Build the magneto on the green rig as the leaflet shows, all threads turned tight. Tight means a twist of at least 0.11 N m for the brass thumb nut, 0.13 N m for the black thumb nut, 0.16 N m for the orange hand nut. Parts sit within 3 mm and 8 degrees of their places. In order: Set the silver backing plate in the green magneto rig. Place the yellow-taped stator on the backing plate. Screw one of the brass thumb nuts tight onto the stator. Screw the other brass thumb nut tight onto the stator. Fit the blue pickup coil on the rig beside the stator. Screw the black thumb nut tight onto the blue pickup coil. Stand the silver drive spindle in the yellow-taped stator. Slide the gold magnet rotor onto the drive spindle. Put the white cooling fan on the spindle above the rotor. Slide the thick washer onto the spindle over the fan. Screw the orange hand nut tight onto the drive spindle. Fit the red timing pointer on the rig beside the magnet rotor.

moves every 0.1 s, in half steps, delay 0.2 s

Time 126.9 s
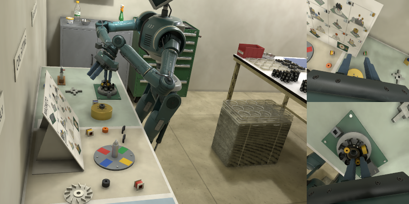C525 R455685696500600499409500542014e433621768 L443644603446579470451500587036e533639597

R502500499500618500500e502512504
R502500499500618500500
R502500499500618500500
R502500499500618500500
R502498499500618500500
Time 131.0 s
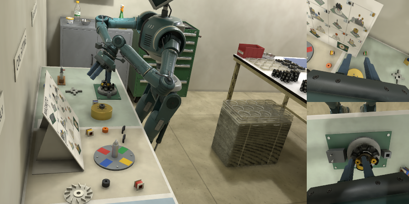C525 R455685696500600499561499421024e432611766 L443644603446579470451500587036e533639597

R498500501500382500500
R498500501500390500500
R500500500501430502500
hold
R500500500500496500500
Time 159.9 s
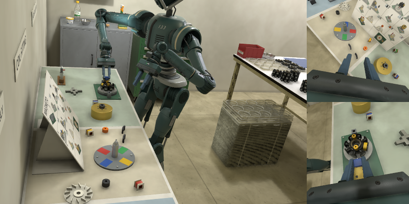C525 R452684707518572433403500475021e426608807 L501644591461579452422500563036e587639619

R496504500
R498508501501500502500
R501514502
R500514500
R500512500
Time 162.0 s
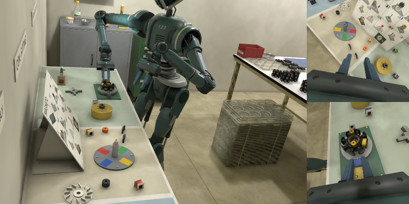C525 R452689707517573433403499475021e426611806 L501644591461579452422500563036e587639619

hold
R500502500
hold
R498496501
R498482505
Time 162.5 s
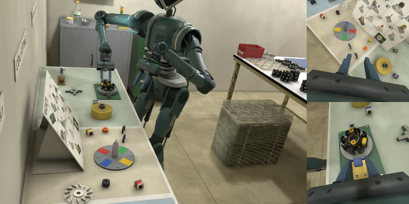C525 R452690707517573434403499475038e426612806 L501645591461579452422500563036e587639619

R493464512e512486530
R463454520500510500500e520478546
R430454525500522500500
R400462528502534499500
R382472532502540499500
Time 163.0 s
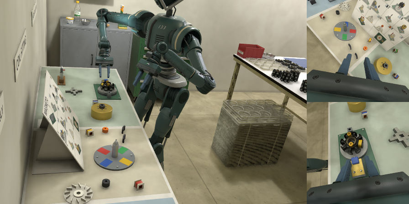C525 R444681711511573433402499482038e430607815 L501644591461579452422500563036e587640619

R371484536503544501500
R369494537503544501500
R369498537503544501500
R368500539502546499500
R368500539502546499500e492494493
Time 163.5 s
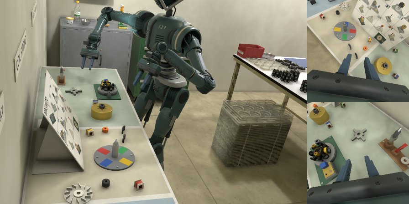C525 R410677720485575435402500522038e435606823 L501644591461579452422500563036e587639619

R368502539504544498500e488492484
R368506539504544500500e483494475
R374512538503544501500e479500470
R385518533503538501500e476502460
R402526523502532499500e472502456
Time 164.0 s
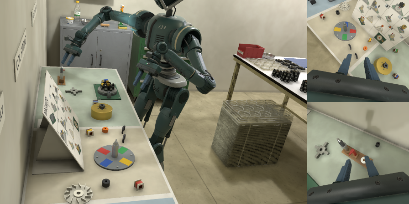C525 R375678731462576448419500559038e432605818 L501645591461579452422500563036e587640619

R434530505502520499500e478506455
R464530491
R486520489
hold
hold
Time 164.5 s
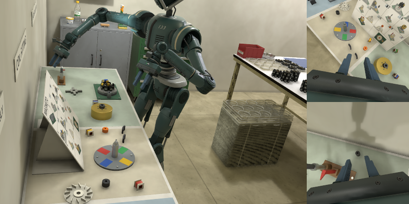C525 R359684732455577455429500571038e427607808 L501645591461579452422500563036e587640619

hold
R489518487499500503500
R480536476
R474546470
R473544471
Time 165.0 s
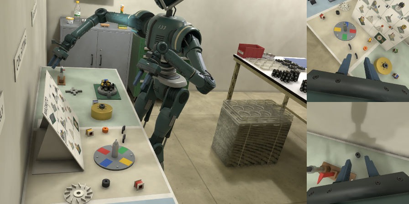C525 R357688730454577455429500571038e425609804 L501644591461579452422500563036e587640619

R478536477
R486526485
R492512493498500501500
hold
hold
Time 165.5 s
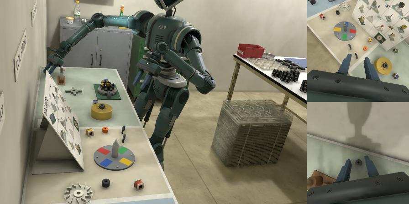C525 R352697724454576454429500571038e423615794 L501644591461579452422500563036e587640619

R500500500
R500500500500500500462
hold
hold
hold
hold
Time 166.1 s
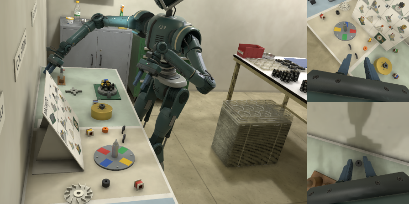C525 R352696725454576454429500571020e423615794 L501644591461579452422500563036e587640619

hold
R500498500
R503480501
R513460505
R549458514
R586464523
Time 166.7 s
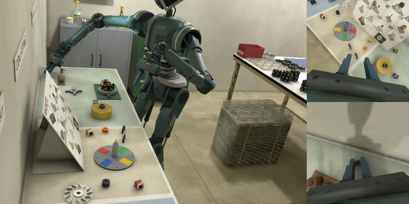C525 R353694725454576454429500571017e423612797 L501645591461579452422500563036e587640619

R612466526500498500500
R621462521500492500500
R625458502500478500500
R627458483499462498500e534484552 Le500500500
R630470471499448498500e525488537
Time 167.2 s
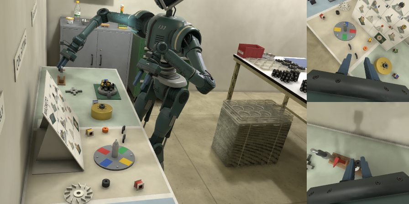C525 R378683730455576453427499568017e432607819 L501644591461579452422500563036e587640619

R636484463499440498500e513494523
R637494463500438500500e505498511
R639498462500438500500e501502502
R640500463499438498500e494506492
R638500464499438498500e486504480
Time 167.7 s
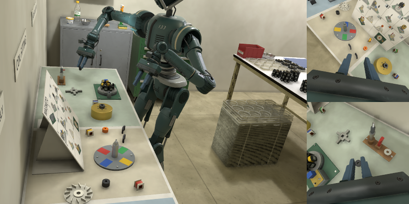C525 R414677722483576437403499525017e436606824 L501644591461579452422500563036e587640619

R625500469499444498500e477498471
R606504476500454500500
R566520486500472500500
R529532495499486498500
R506526499
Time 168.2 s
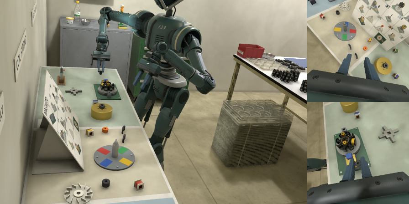C525 R446678714514576436403499477017e431607817 L501645591461579452422500563036e587640619

hold
hold
hold
R496502500501502502500
R495504498
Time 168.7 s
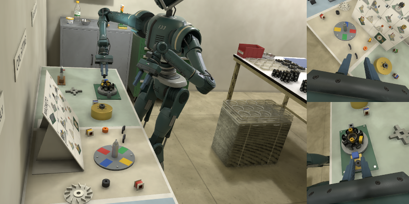C525 R448682714517575437404500474017e431608816 L501644591461579452422500563036e587640619

R497510499503500501500
R497514499
R500516500
R501512502
R500506500
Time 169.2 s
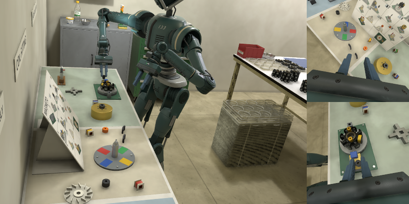C525 R447684714516576438403499474017e430608814 L501645591461579452422500563036e587640619

hold
hold
R497500499498502501511
hold
R500500500500500500500
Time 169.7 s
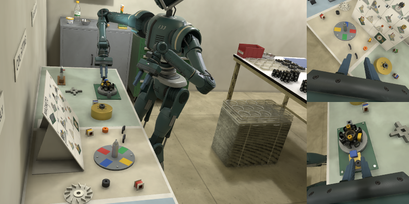C525 R447686714516576438403499474018e430609814 L501644591461579452422500563036e587640619

hold
R501500502503500501500
R500496504517500503500
R498490505533498509500
R499488507545484516500e469464435 Le500500500
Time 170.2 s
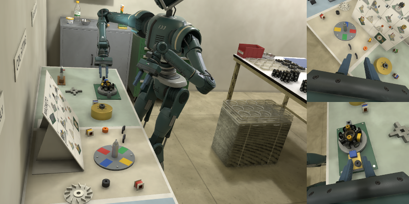C525 R447686714515578439403499475028e429608813 L501644591461579452422500563036e587640619

R498490510552468520500e465454408
R496494506546444522500e469456404
R499498503537424522500
R501500502529416524500
R500498500524414526500e492472419
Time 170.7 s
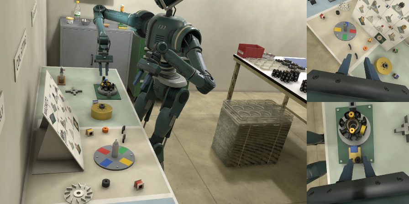C525 R447683716512597478416498445028e422599791 L501645591461579452422500562036e587640619

R498500501518412523500
R498500501510412515500
R500500500503408507500e501486479
R500500500501406502500
R500500500500406500500
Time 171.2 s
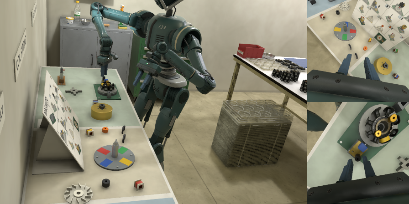C525 R447683716500600499483499402028e421593777 L501645591461579452422500563036e587639619

R500500500500406500500
R500500500500406500500
R500500500499406498500e503492496
R500500500499406498500
R502500499500408500500
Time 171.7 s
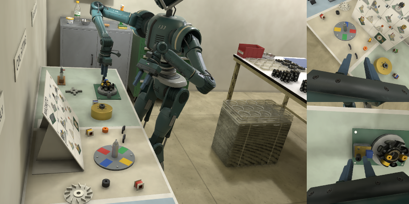C525 R447683716499600499565500424028e421592777 L501644591461579452422500563036e587639619

R500500500502416499500
R500500500502428499500
R500500500500444500500
R500500500500460500500e502492495
R500500500500478500500
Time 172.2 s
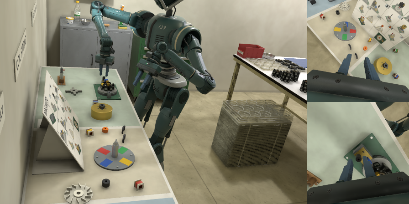C525 R447683716500600499599499489028e421592777 L501644591461579452422500563036e587640619

hold
hold
hold
R502510499500500500495
R504518498498500501500
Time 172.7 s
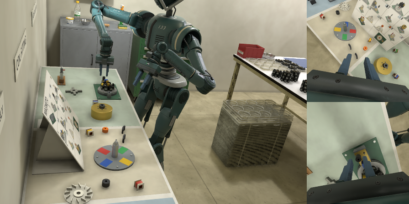C525 R447683716500600499600500503028e422591776 L501644591461579452422500563036e587640619

R502522499
R500520500
R500514500
R500504500
hold
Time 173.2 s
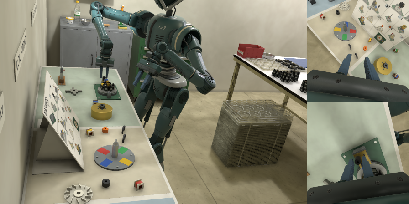C525 R447688716500600499600500503023e421594775 L501644591461579452422500563036e587640619

hold
R500500500500500500477
hold
hold
hold
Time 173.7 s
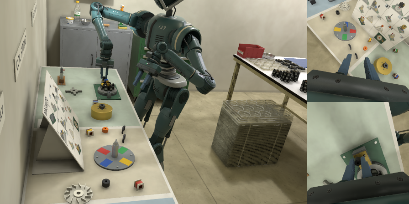C525 R447688716500600498600500503017e421594775 L501644591461579452422500563036e587640619

R500500500500526500500
R500500500500570500500e497526512
R500500500500602500500
R500500500500614500500
R500500500500616500500
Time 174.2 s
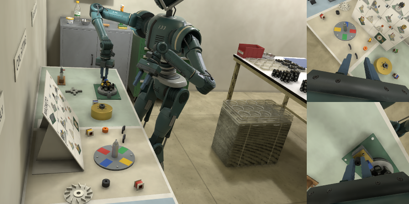C525 R447688716500600499592500460017e421597777 L501645591461579452422500563036e587640619

R499500498500616500500
R500500500500616500500
R500500500500616500500e499506503
R500500500500614500500
R500500500500616500500
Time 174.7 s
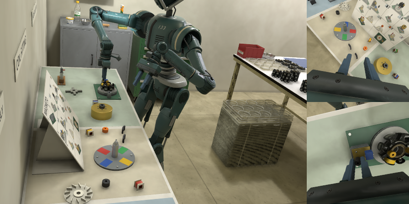C525 R447688716500600499509499400017e420601778 L501644591461579452422500563036e587639619

R500500500499614498500
R500500500500614500500e500508504
R500500500500616500500
R500500500498616501500
R500500500500614500500
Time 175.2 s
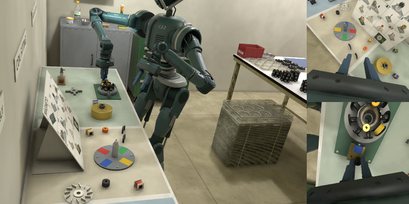C525 R447688715500600499417500444017e420604780 L501645591461579452422500563036e587640619

R500500500500614500500e499508507
R502500499500616500500
R502500499500616500500
R502500499498616501500e501512506
R502500499500614500500
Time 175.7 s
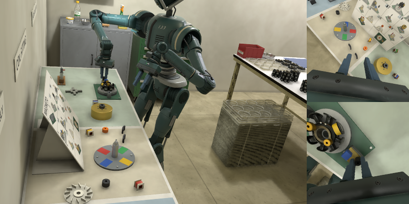C525 R447688715500600499411500546017e420608781 L501645591461579452422500563036e587640619

R502500499500614500500e499508507
R502500499500616500500
R502500499499616498500
R502500499497616499500e502508504
R502500499500614500500
